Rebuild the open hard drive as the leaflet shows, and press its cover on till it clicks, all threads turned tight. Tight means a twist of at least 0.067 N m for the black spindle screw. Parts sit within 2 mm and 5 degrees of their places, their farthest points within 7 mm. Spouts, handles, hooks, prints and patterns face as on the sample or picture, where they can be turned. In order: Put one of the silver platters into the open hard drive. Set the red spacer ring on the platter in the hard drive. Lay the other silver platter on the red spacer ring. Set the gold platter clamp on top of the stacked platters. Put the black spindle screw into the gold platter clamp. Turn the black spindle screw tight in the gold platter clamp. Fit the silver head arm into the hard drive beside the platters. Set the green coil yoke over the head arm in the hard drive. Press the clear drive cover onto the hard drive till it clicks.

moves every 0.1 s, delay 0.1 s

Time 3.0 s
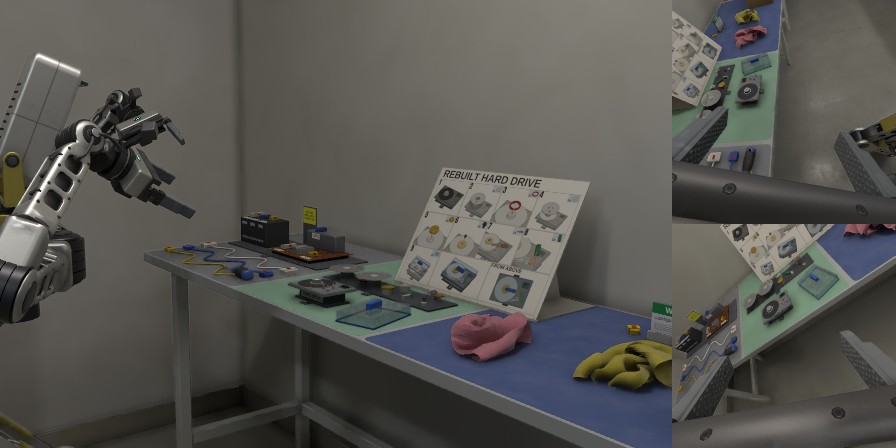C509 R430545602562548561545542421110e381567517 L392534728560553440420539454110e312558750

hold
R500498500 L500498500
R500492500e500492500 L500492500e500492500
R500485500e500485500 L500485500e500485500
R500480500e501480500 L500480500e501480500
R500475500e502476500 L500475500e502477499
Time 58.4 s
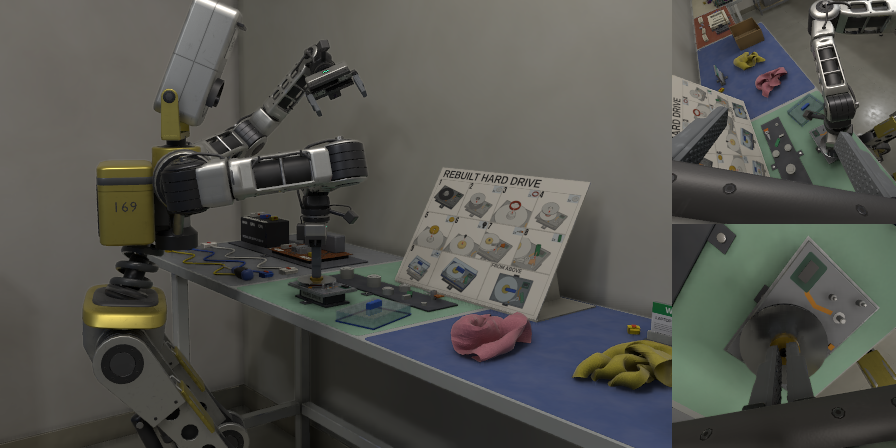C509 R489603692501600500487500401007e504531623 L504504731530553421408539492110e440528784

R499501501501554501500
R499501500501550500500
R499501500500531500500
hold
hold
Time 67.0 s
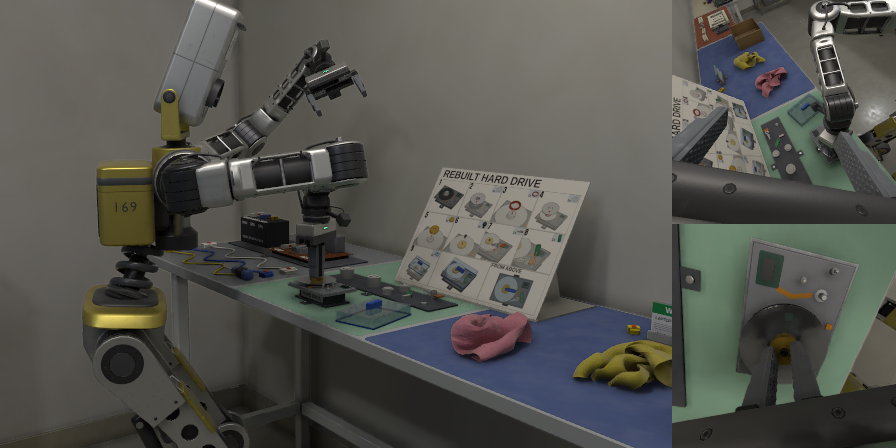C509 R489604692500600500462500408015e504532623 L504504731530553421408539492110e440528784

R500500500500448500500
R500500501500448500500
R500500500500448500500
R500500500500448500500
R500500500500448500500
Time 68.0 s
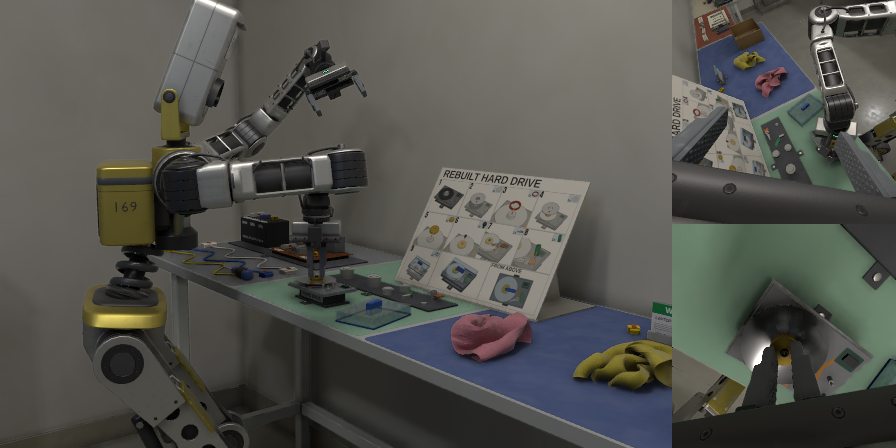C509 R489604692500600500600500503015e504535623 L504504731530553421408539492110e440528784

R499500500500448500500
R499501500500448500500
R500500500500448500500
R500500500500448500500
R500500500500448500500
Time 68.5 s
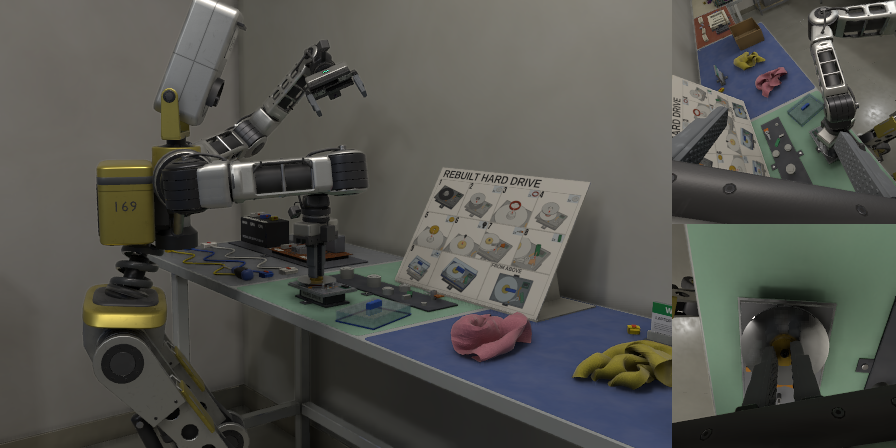C509 R489604692500600500543500590015e504536623 L504504731530553421408539492110e440527784

R501500500500448500500
R501500500500449500500
R500501500500449500500
R500501500500448500500
R500501500499448500500e500498500
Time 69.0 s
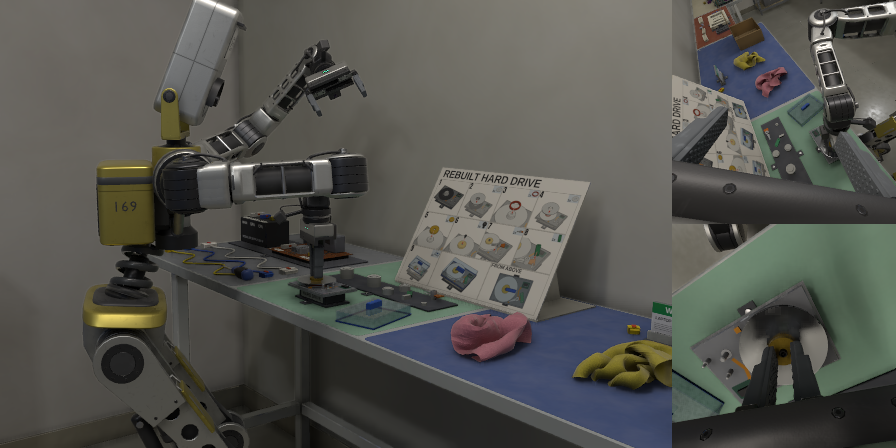C509 R489604692500600500457500590015e505538622 L504504731530553421408539492110e440527784

R500502500499451500500
R499502500500470500500
R500502500500490500500
hold
R500502499500500500495
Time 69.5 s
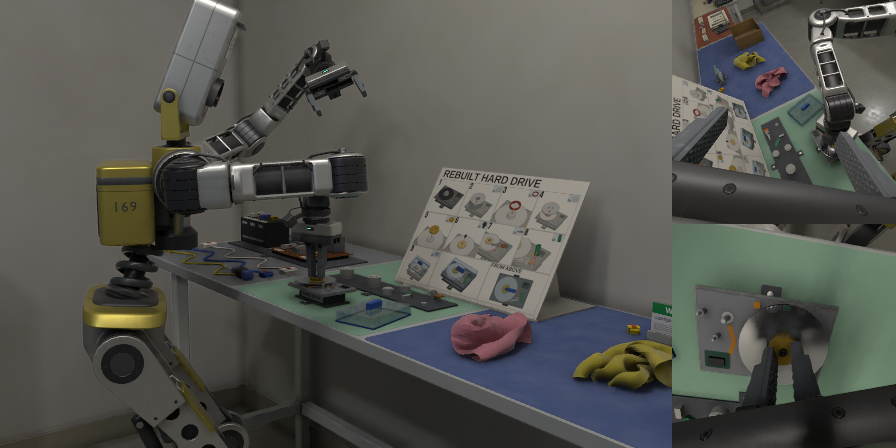C509 R489604692500600500415500553015e504537623 L504504731530553421408539492110e440528784

hold
R500502500500501500497
hold
R499502500500504500500
R499502500500522500500
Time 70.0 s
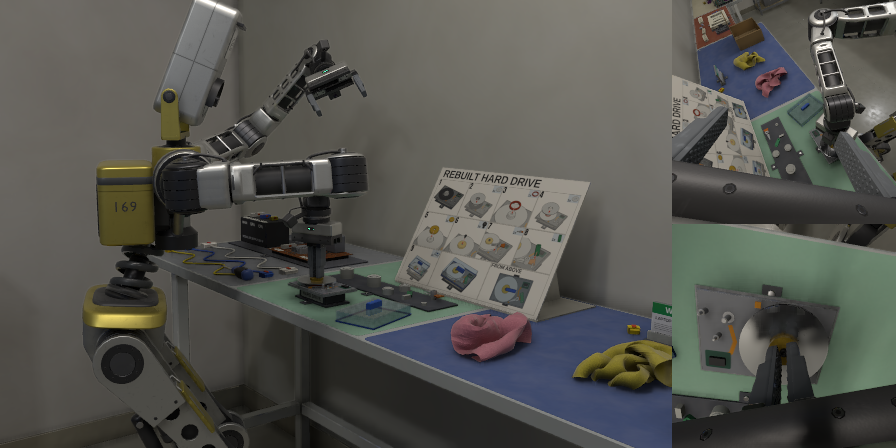C509 R489604692501600500416500554008e504537622 L504504731530553421408539492110e440528784

R499502500500542501497
R499502500500552501500
R499502500500554500500
R499502500500553500500
R499502500500553500500e500498500
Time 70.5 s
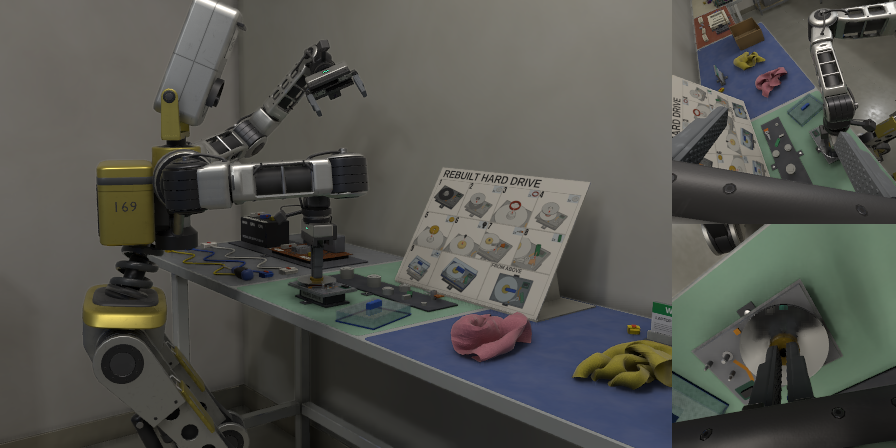C509 R489604692500600500490500599007e505538622 L504504731530553421408539492110e440528784

R499502500500554500500
R499502501500553500500
R499502501500553500500
R499502501500554500500e500498500
R499502501500554500500
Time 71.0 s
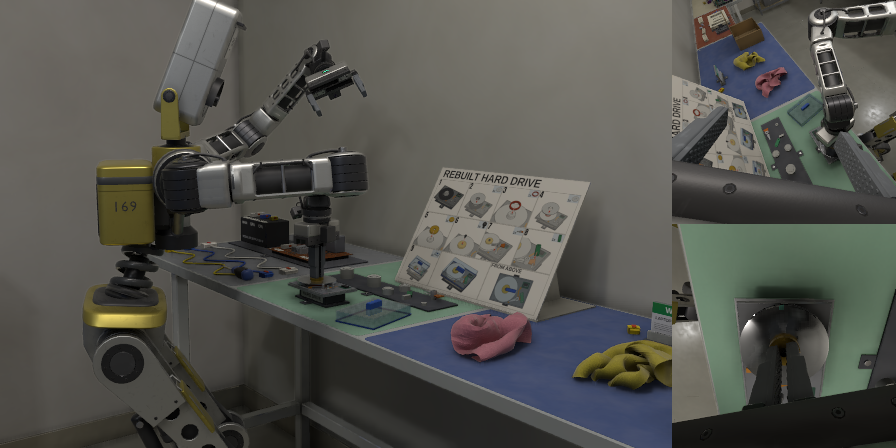C509 R489604692500600500571500570007e504537622 L504504730530553421408539492110e440527784

R499502501500553500500
R499502501500553500500
R499502501500554500500e499495502
R499502501500554500500
R499502501500553500500
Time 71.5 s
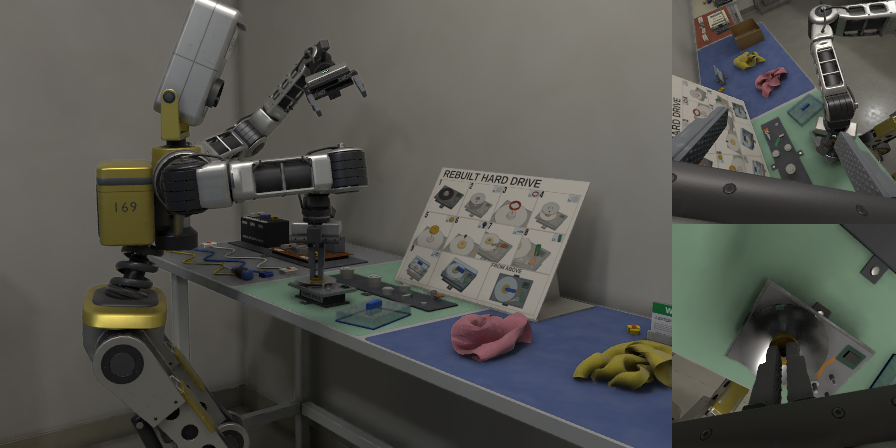C509 R489604692500600500595500468007e504535623 L504504731530553421408539492110e440528784

R499502501500553500500
R500502501500554500500
R500502501501554500500
R500502501501553500500
R499502501500553500500
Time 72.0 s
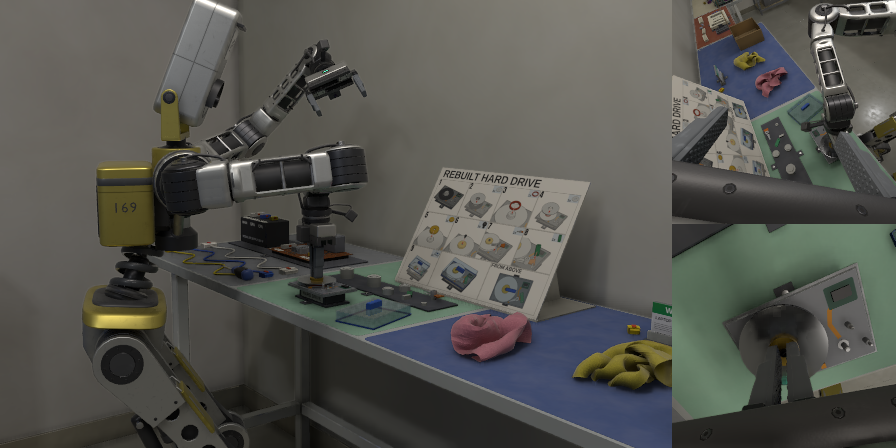C509 R489604692500600501535500406007e504534623 L504503731530553421408539492110e440528784

R499502500500554500500
R499502500500554500500
R499502501500554501500
R499502501500554501500
R500502500501550500500e499495502
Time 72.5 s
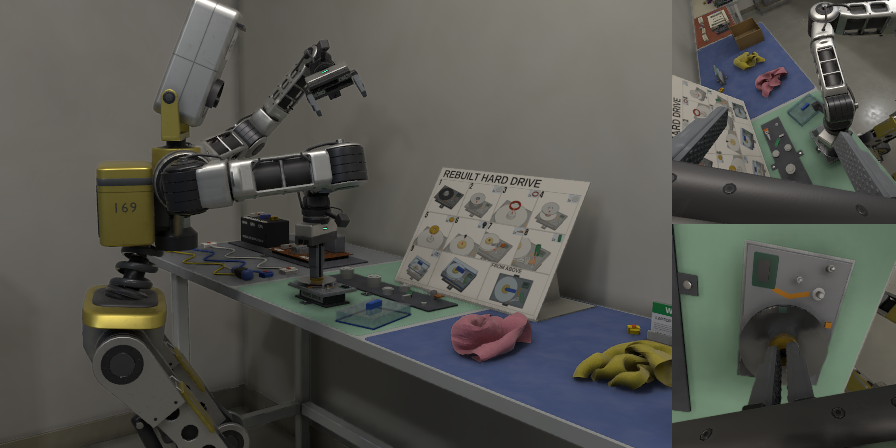C509 R489604692500600500440500420007e504533623 L504504731530553421408539492110e440528784

R500502500500531500500
R500502500500512500500
hold
hold
R500502500500500500508
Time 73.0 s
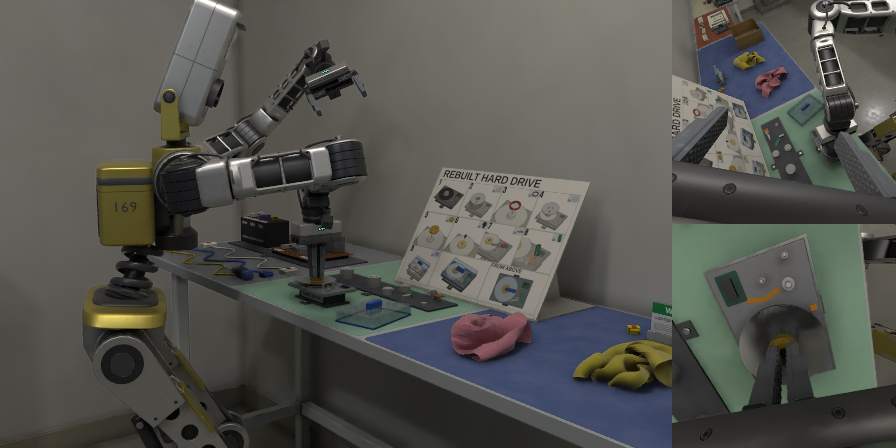C509 R489604692500600500415500447007e504531624 L504504731530553421408539492110e440528784

hold
hold
hold
R499502500500497500500
R499501500500479500500
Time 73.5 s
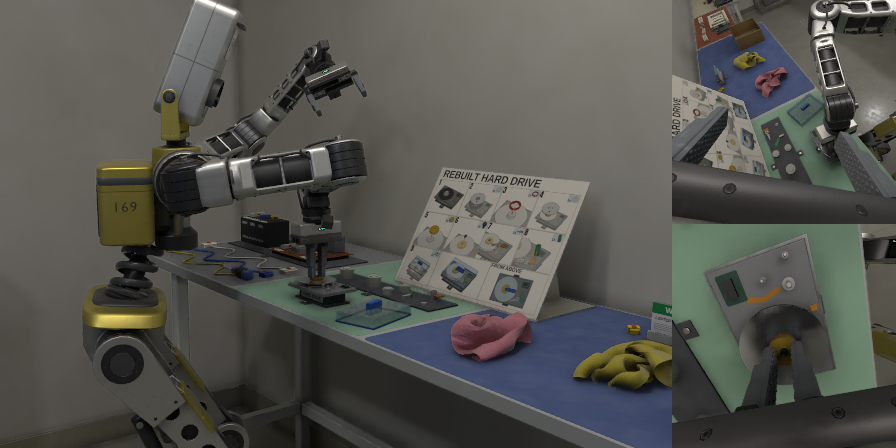C509 R489604692500600500416501446015e504531624 L504504731530553421408539492110e440528784

R500501500500459500500
R501500499500451500500
R501499500500450500500
R500499500500449500500
R500499500500449500500
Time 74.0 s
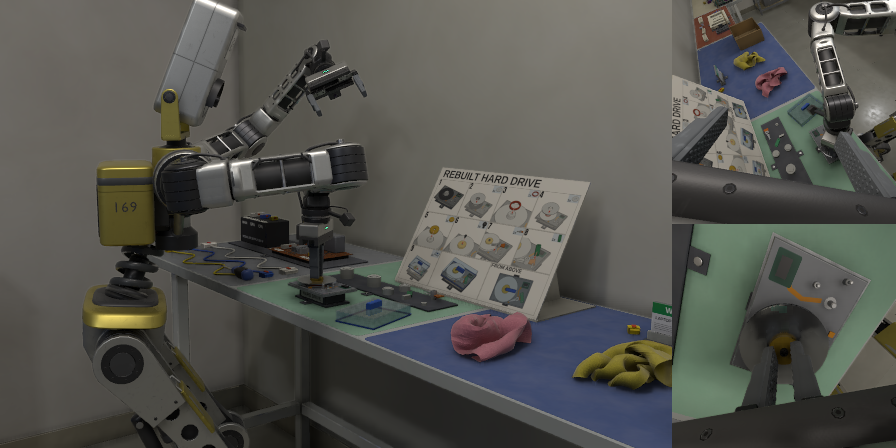C509 R489604692500600500479500402015e504533623 L504504731530553421408539492110e440528784

R500500500500449500500
R500500501500449500500
R500500500500449500500
R500500500500449500500e500499500
R500500500500449500500
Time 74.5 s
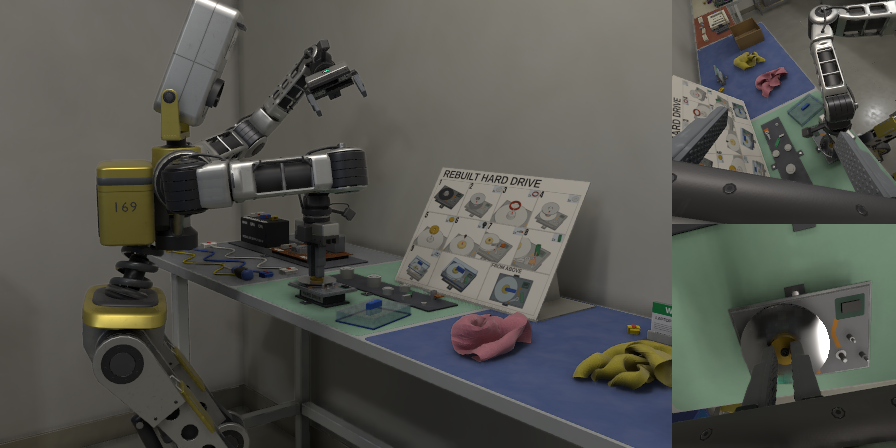C509 R489604692500600500576500435015e504535623 L504503731530553421408539492110e440528784

R500500500500449500500
R500500500500449500500
R500500500500449500500
R500500500500449500500
R500500500500449500500
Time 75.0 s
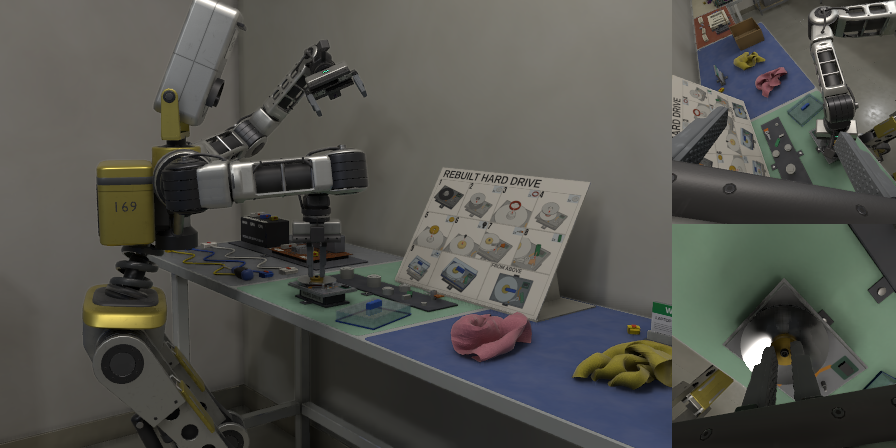C509 R489604692500600500596500527015e504536623 L504504731530553421408539492110e440528784

R500500500500449500500
R500500500500449500500
R500501500500449500500
R500502500500449500500e500499500
R500502500500449500500
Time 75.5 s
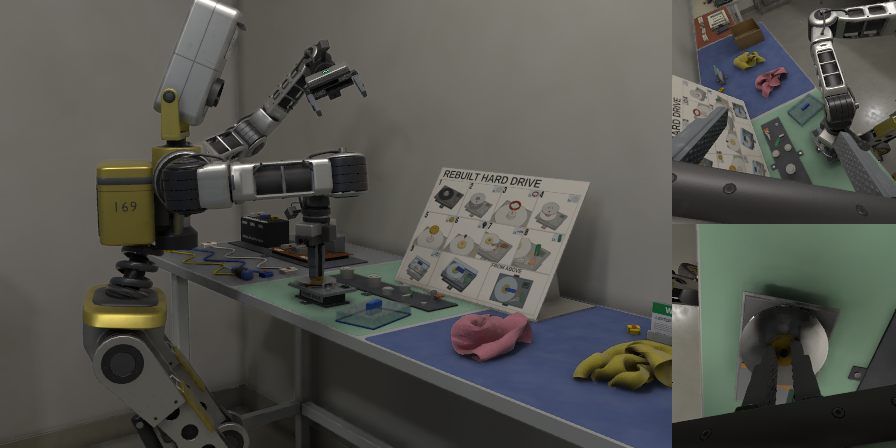C509 R489604692500600500541500591015e504537623 L504504731530553421408539492110e440528784

R500502500500453500500
R500502499500471500500
R501502499500490500500
hold
R501502499499500500495
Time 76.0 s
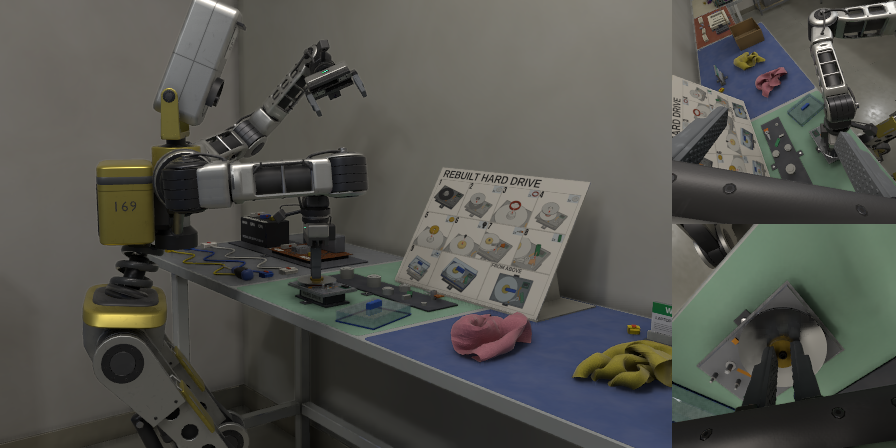C509 R488604692500600501486499599015e504537622 L504504731530553421408539492110e440527784

hold
R501502500500501500497
hold
R501502501500504500500
R501502501500522500500
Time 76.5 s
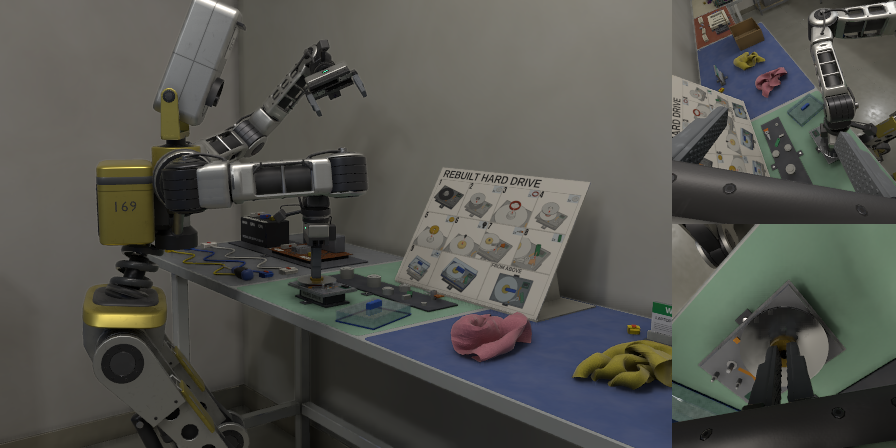C509 R489604692500600500487500599008e504537622 L504504731530553421408539492110e440527784

R501502501500542500497
R501502500500551500505
R500502500500552500500
R500502500500552500500
R500502500500553500500e500498500
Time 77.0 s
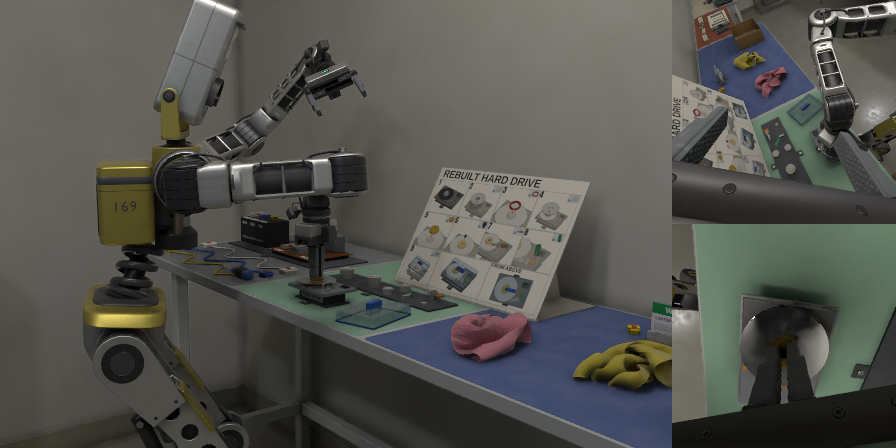C509 R489604692500600500569500572008e504537623 L504504731530553421408539492110e440527784

R500502500500553500500
R500502500500552500500
R499502500500552500500
R499502500500552500500e499496502
R499502500500552500500
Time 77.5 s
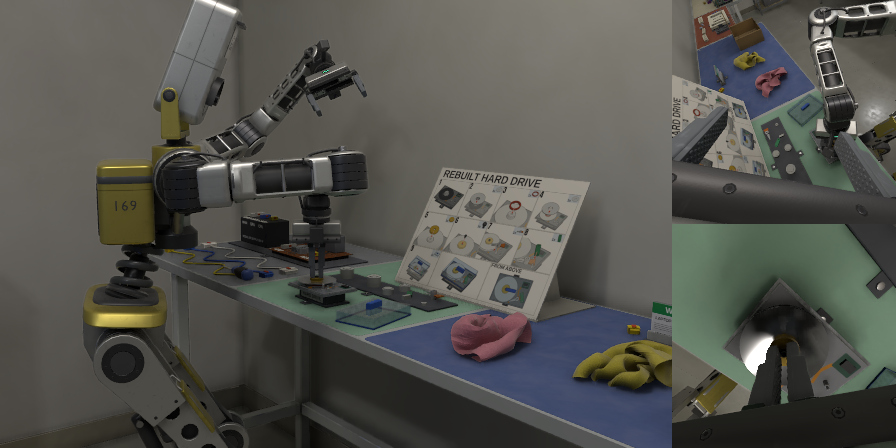C509 R489604692500600500600500492008e504536623 L504504731530553421408539492110e439527784

R499502501500552500500
R499502501500552500500
R499502501500552500500
R499502501501552500500
R500502501501552500500
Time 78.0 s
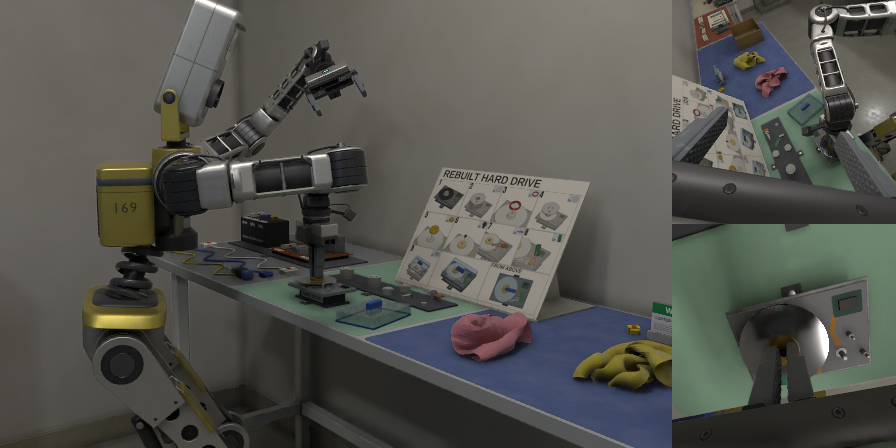C509 R489604692500600500550500413008e504535623 L504503731530553421408539492110e440528784

R500502501500552500500
R499502500500552500500
R499502501501552500500
R500502501500552501500
R500502500500552501500e499495503
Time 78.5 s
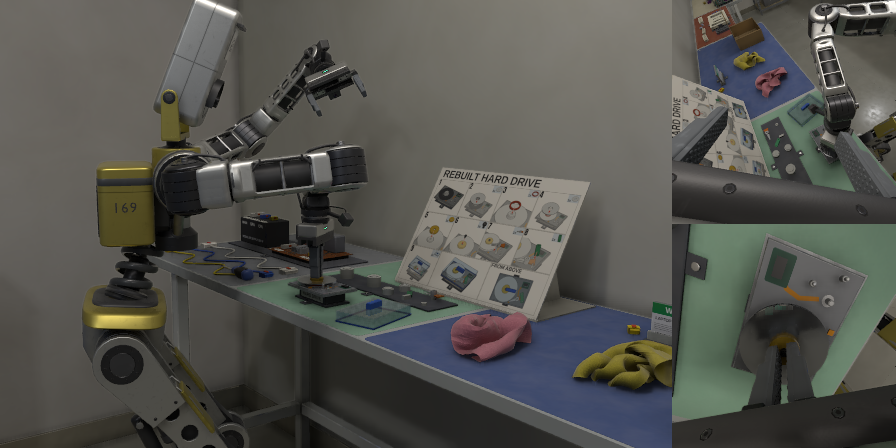C509 R489604692501600500456500410008e504534623 L504503731530553421408539492110e440528784

R500502500500548500500
R500502500500530500500
R500502500500511500500
hold
hold
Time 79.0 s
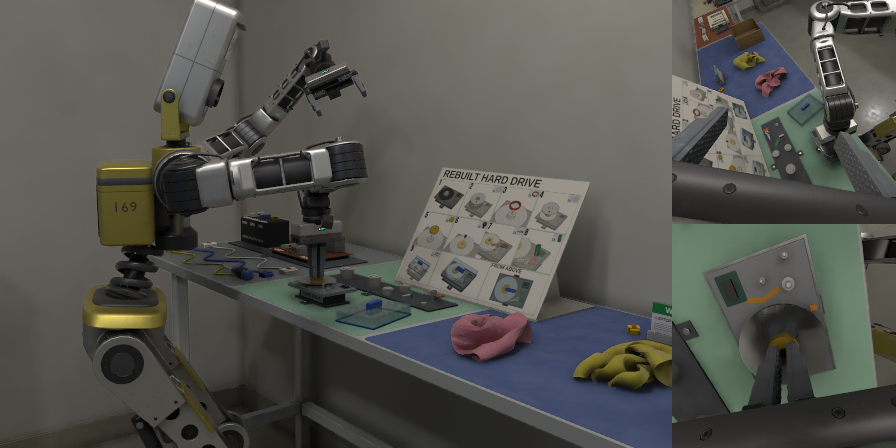C509 R489604692500600500415500448007e504532623 L504504731530553421408539492110e440528784

R500502500500500500510
R500502500500500500507
R499502500500496500500
R500502500500477500500
R500501500500457500500
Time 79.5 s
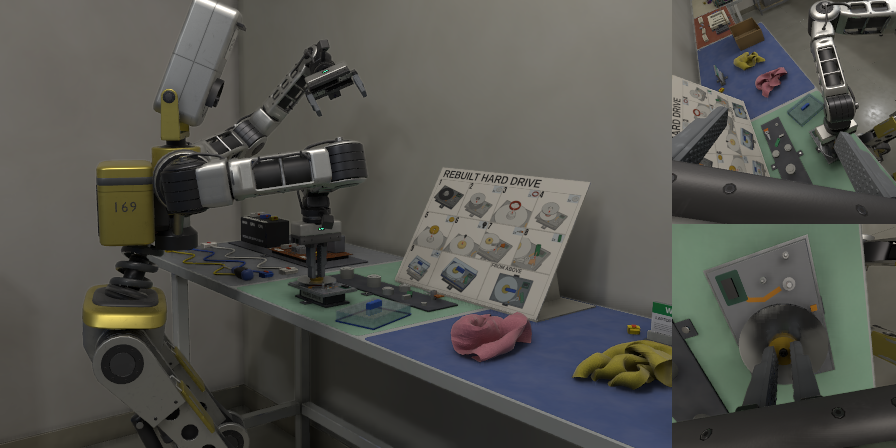C509 R489604692500600500423500436014e504532623 L504504731530553421408539492110e440528784

R500501499500448500500
R501502500500450500500
R501502500500469500500
R502502500500489499500
hold
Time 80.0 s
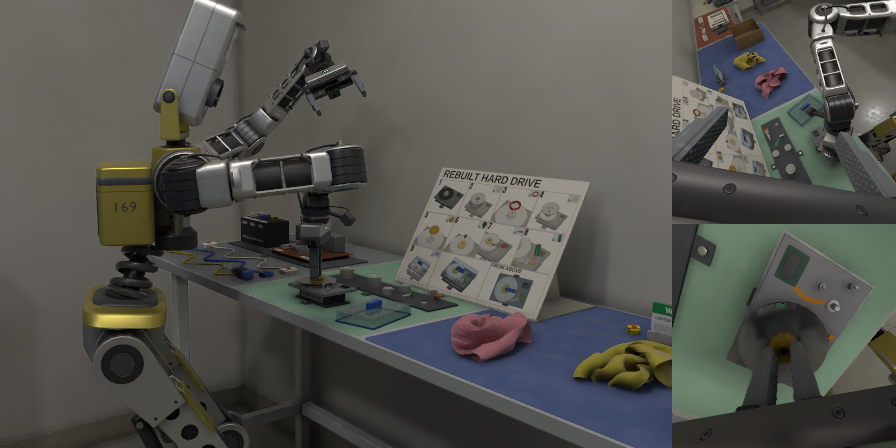C509 R488604692500600500480500402014e504534623 L504503731530553421408539492110e440528784

R502502500500500500495
hold
R501502500500500500497
hold
R501502500500504500500
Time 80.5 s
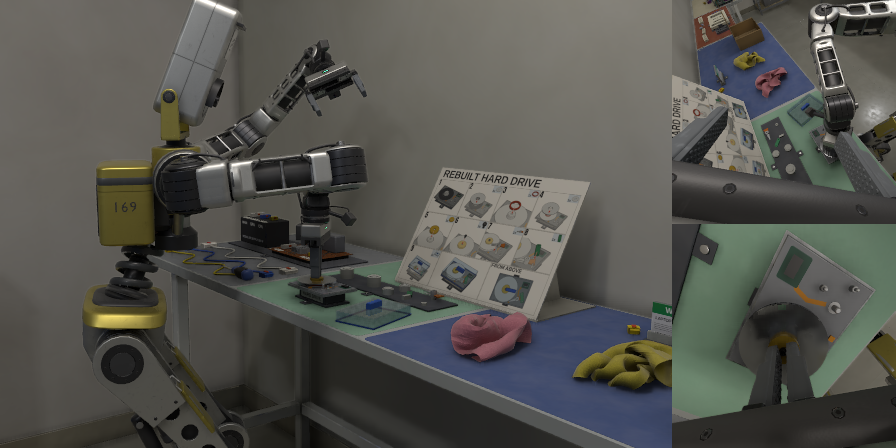C509 R489604692500600500481500402007e504534623 L504503731530553421408539492110e440528784

R501502500500524500500
R501502500500544499500
R501502500500553499500
R500502500500551500500
R500502500500532500500
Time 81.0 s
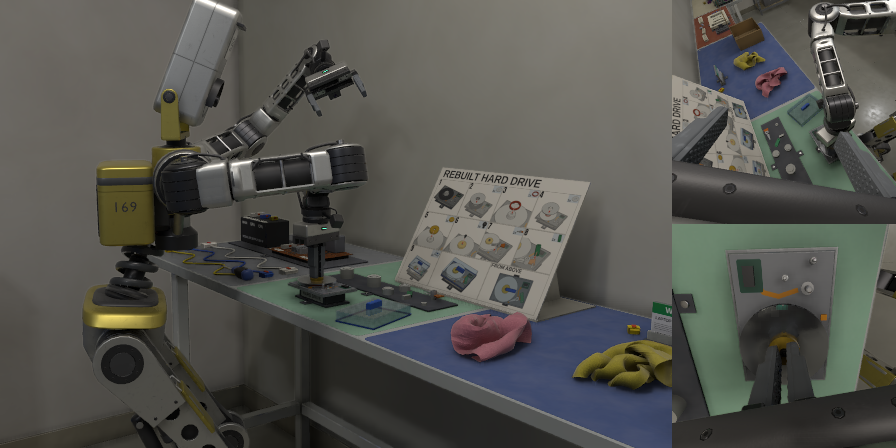C509 R489604692501600500426500432008e504533623 L504504731530553421408539492110e440528784

R500502500500512500500
hold
hold
R500502500500501500510
hold
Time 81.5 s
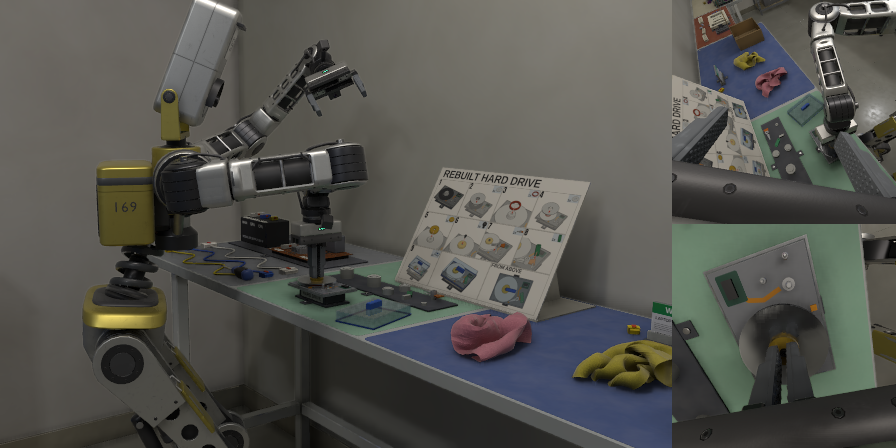C509 R489604692501600500415501447007e504533623 L504504731530553421408539492110e440528784

R499502500
hold
R499501500
R499497500
R501491500500500500508
R512487499498498498500
R524487497496496496500
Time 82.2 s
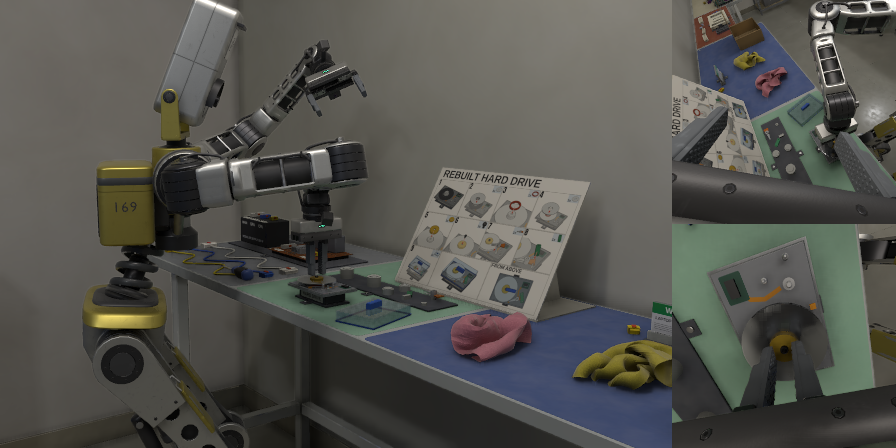C509 R490601692501600500415501447017e504532623 L504504731530553421408539492110e440528784

R537493496493494493500
R547500495491492491500
R550503494491491491500
R550503494491491491500
R551502494490492490500e497498514
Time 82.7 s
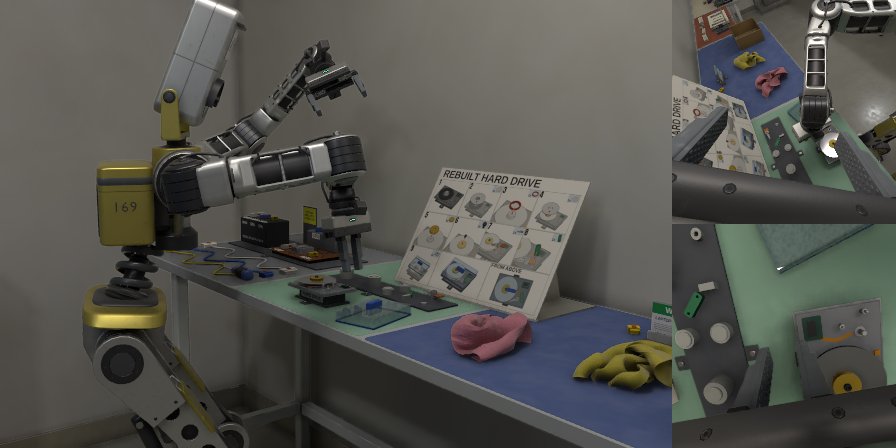C509 R513600689516598486424503435025e503529626 L504504731530553421408539492110e440528784

R551502495490491490500e496498515
R551502495491491490500
R551502495491491490500
R551502495491491491500
R549503496491491491500
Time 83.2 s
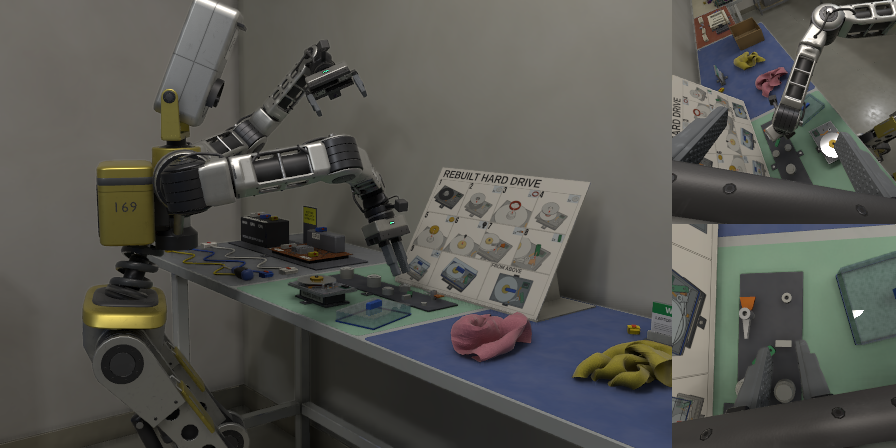C509 R541601686536589473436503423025e501530634 L504504731530553421408539492110e440528784

R542504497492492491500
R533506497494494493500
R519509499497497496500
R506511500
R501508501
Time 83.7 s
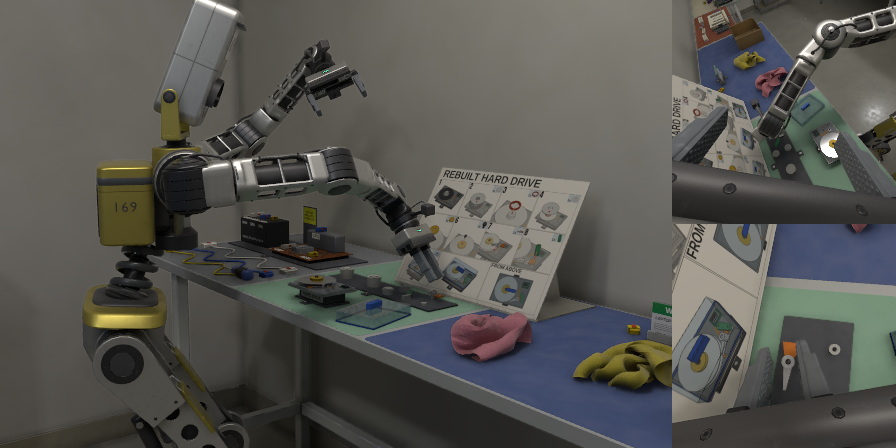C509 R559604684548581468445500417025e499537641 L504504731530553421408539492110e440528784

hold
hold
hold
hold
R499504500
R499508499500500499500
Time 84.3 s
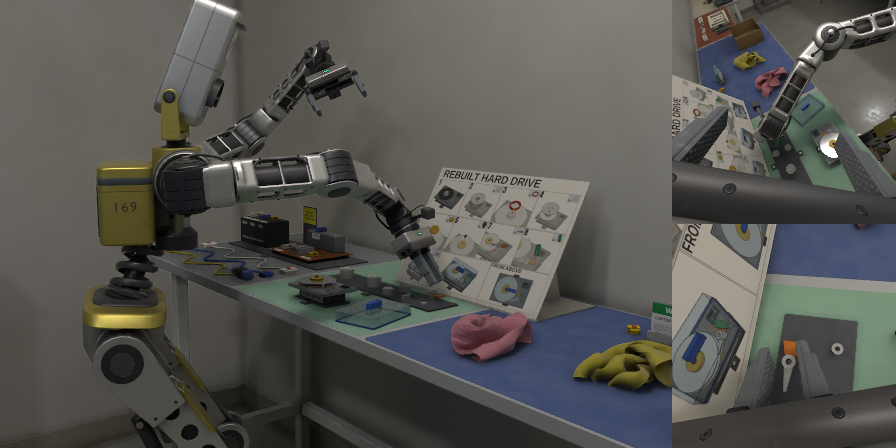C509 R559605685549581468445500417025e499538642 L504504731530553421408539492110e440528784

R499510499
R500509500
R500506501
hold
R500500500
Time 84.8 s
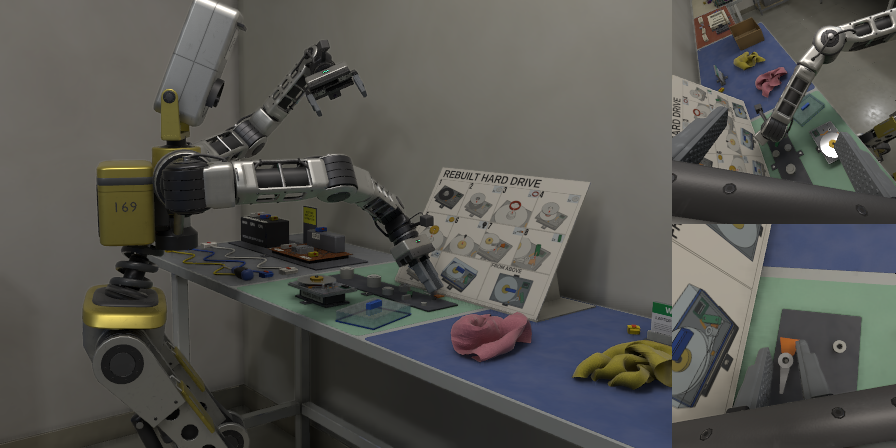C509 R559610684549581468445501417025e499541642 L504504731530553421408539492110e440528784

R500500500500500500497
hold
R500500500500500500497
hold
R500500500500500500497
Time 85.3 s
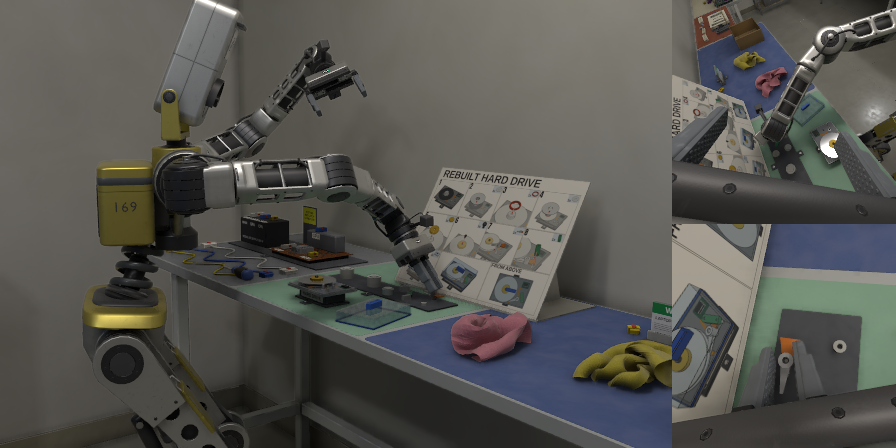C509 R559610684550581468445501417019e499541642 L504504731530553421408539492110e440528784

hold
R500500500500500500497
hold
R500500500500500500497
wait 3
R500494500
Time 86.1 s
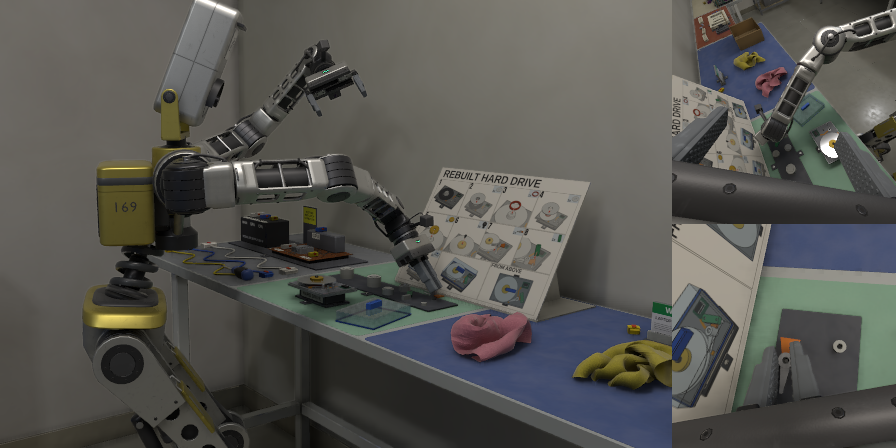C509 R559610684550581468445501417014e499541642 L504504731530553421408539492110e440528784

R499488500
R491483498500498500500
R481482497500496500500
R469486495500493500500
R458492495500490500500
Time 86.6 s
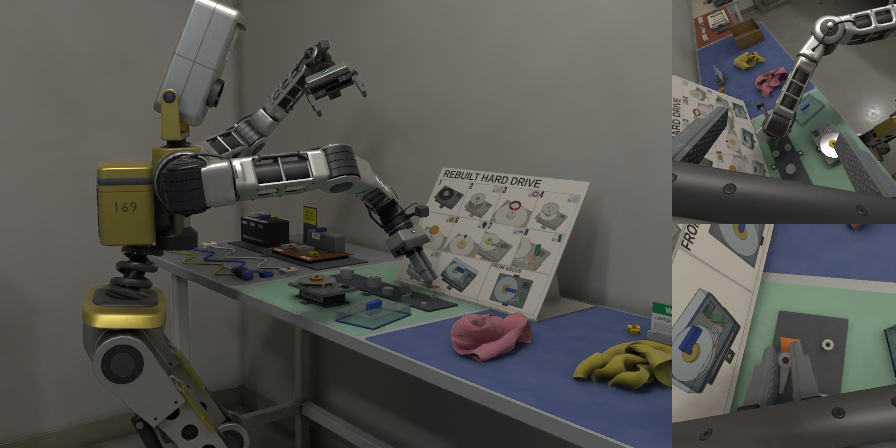C509 R553602684551581470449501414014e501531635 L504504731530553420408539492110e440528784

R454494494500490500500
R453494494499490500500e499479485
R453494494499490501500e498481488
R454495493500490501500e498485489
R454495494500490500500e497486493
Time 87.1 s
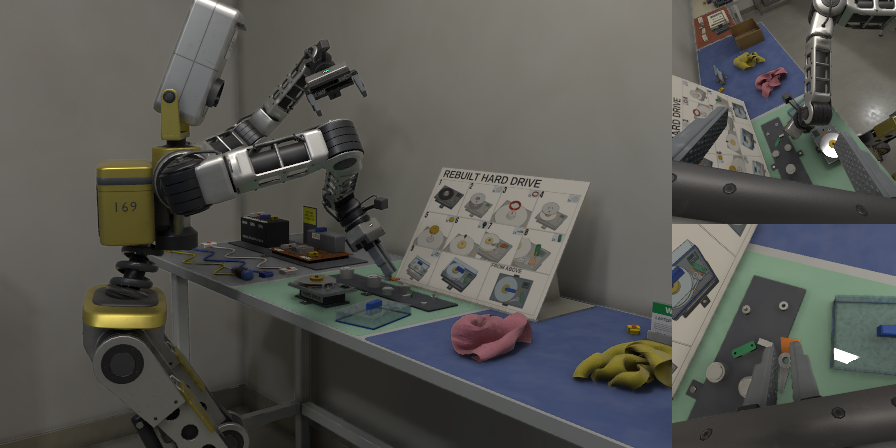C509 R530599681556580480465501406014e501522627 L504504731530553420408539492110e440528784

R453494494500489500500e496487497
R453494494499489501500
R455495495499490501500
R461498496500492500500
R469501497500493500500
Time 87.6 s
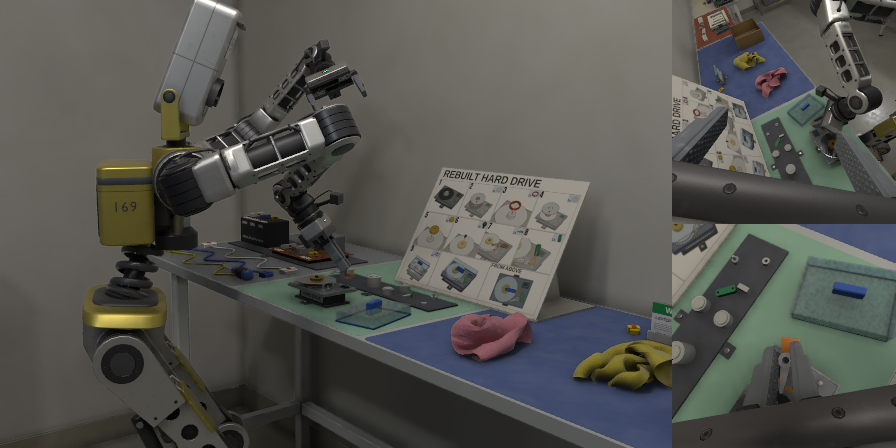C509 R502595677559580493487501401014e499515626 L504504731530553421408539492110e440528784

R482507498
R494510499
R499508500
hold
hold
